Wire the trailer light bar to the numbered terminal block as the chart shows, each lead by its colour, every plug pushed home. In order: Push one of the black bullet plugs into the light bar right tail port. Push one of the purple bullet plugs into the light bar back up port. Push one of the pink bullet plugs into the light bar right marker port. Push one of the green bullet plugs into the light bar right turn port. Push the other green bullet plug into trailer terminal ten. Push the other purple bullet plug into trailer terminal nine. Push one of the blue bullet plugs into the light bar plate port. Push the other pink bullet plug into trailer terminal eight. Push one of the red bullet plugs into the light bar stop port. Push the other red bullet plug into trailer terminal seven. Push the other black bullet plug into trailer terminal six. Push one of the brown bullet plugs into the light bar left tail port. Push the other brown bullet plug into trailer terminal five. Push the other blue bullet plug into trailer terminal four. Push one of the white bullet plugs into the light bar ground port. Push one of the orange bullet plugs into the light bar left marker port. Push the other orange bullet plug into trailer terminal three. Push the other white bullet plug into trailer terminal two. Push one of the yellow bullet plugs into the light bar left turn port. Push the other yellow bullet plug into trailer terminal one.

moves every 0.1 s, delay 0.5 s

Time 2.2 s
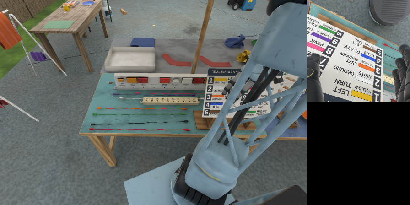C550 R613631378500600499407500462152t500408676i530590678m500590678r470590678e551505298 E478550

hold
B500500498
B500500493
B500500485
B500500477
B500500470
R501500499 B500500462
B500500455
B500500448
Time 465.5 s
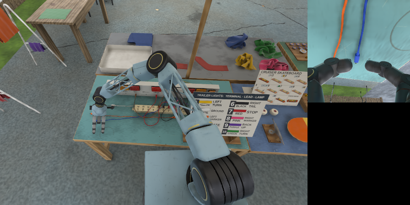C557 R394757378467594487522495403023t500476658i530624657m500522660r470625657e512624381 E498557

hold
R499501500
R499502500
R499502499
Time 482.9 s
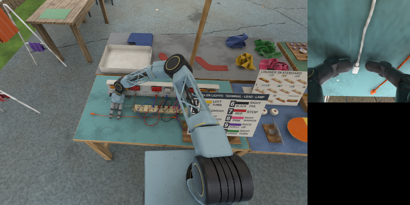C557 R420764413465593492509495401023t500476658i530625657m500522660r470624657e533633387 E498557

hold
R499503499t500502501m500496500
Rt500504501m500495500
Rm500495500
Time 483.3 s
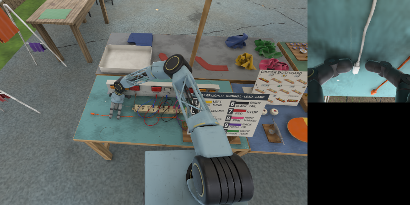C557 R419765413465593492509495401022t500476657i530625657m500522660r470624657e533633387 E498557

Rt500503501m500495500
Rt500503501m500495500
Rm500495500
Rt500503501m500495500
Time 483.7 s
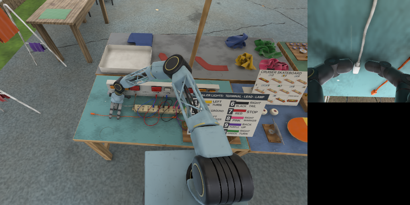C557 R419765413465593492509495401020t500477657i530625656m500520660r470624657e532633386 E498557

Rt500503501m500495500
Rt500499501m500499500
R500504498t500502499i500497503m500495497r500499501
Rt500505497i500493506m500490493r500495504
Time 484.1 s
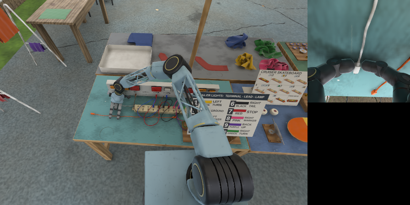C557 R419765413465593492509495401010t500481657i530625656m500514660r470624657e532633386 E498557

R500504498t500508496m500486491r500492506
Ri500493506r500493506
R499504499t500509496i500493506m500485492r500492506
Ri500492506r500492506
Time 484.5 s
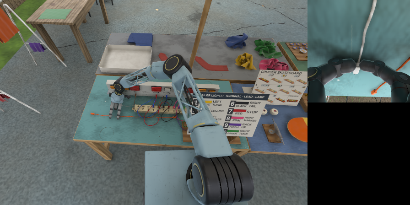C557 R419765413465593492509495401005t500482657i530625656m500511661r470624657e532633386 E498557

Rr500492506
Ri500492506m500485491r500492505
Rr500492505
Ri500492506r500496503
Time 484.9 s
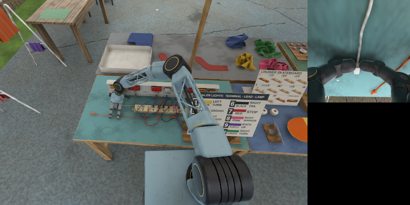C557 R419765413465593492509494401005t500483657i530623659m500511660r470618663e532633386 E498557

R498503499r500495502
R487497501r500498501
R473488504r500500499
R455479508i500492506r500497501
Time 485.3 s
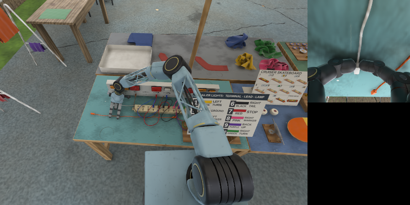C557 R419765413465593491509494401004t500483657i530621660m500511660r470607671e532634386 E498557

R443473509t500506497i500492505m500489494r500496502
R435470510t500504498i500492505m500493496r500494503
R432468508501501500500i500492505r500495502
R437460505501504500500i500492505e449496480
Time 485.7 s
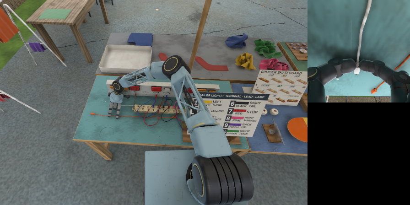C557 R415764413465593491509494401004t500483658i530617663m500510660r470602673e530634386 E498557

R445450502501507501500t500505497i500492505m500492495r500497501
R456440499502509501500t500506497i500491504m500490494
R464434496502509500500t500505497i500493503m500492495
R473429494501510500500t500506497m500490494
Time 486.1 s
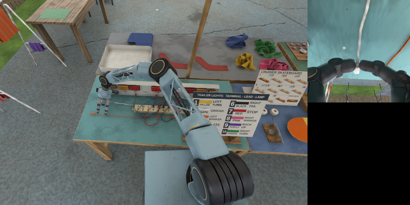C557 R393753417465593491509494401004t500483658i530608669m500510660r470598675e514635382 E498557

R480427493501511501500t500507496m500489493e495451495
R490425493501512501500t500508495m500488492
R495425491500512500500t500509495m500486491
R499424491500513500500
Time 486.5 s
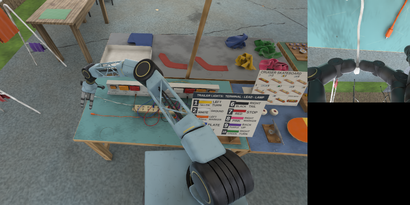C557 R372734417464593495500495400004t500483658i530597675m500510660r470595676e496630375 E498557

R500425491500513499500t500510495m500484491
R501424491500514499500e505449486
R501424491500514499500e504453484
R502425491500514500500
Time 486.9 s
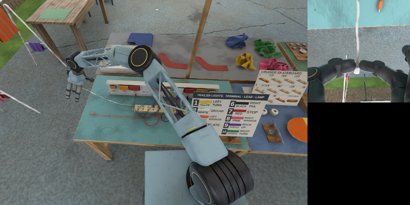C557 R365704415464593503484497401004t500483658i530595676m500510660r470594676e493609372 E498557

R504425491500514500500
R509425491500514499500
R515427490500514499500
R524430491500513499500e518456480
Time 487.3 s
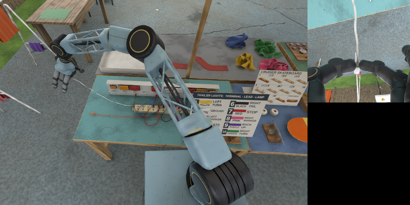C557 R365674412465593510466497406004t500483658i530595676m500510661r470594676e495586367 E498557

R533433492500513499500
R542436493500513499500
R546439493499512499500
R550443492499511499500
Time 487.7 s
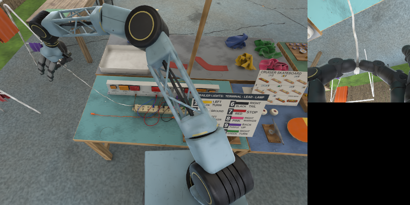C557 R368644408468593517448498415004t500483658i530595676m500510661r470594676e498567359 E498557

R553446493499510499500e540462476
R556450493500510499500e542464475
R557454493500509499500e541466473
R552461494499507499500
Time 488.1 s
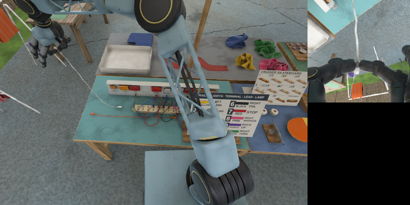C557 R381618405472593523433498426004t500483658i530595676m500510661r470594676e507548350 E498557

R542470496499505499500
R524484499
R509494500
hold
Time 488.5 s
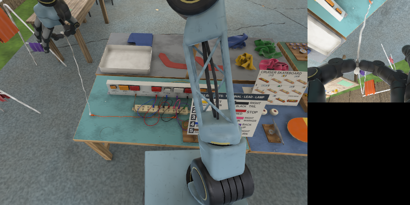C557 R402597402476593527423499436004t500483658i530595676m500510661r470594676e524531340 E498557

Rt500508495i500499501m500489493
Rt500505497m500493496
hold
hold
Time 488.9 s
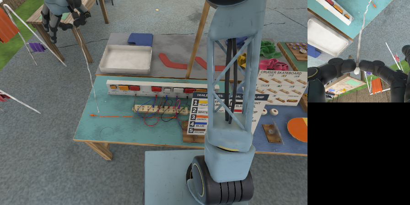C557 R416587401477593529419499441004t500483658i530595676m500510661r470594676e536521330 E498557

R500500501
R501500501
hold
hold
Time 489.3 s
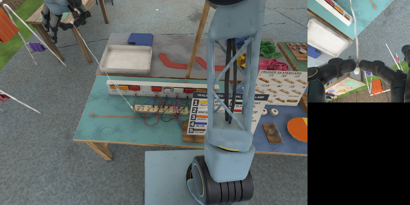C557 R416587401478593528419499441004t500483658i530594677m500510661r470594676e536522330 E498557

hold
hold
hold
hold
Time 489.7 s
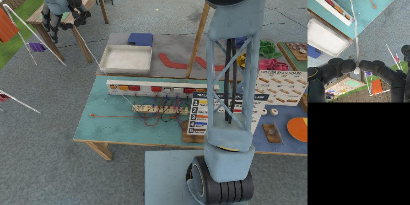C557 R417587401478593528419499441004t500483658i530594677m500510661r470594676e536522331 E498557

hold
hold
hold
hold
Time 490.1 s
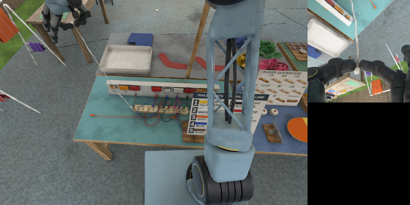C557 R417587401478593528419499441004t500483658i530594677m500510661r470594676e536522331 E498557

hold
hold
hold
hold
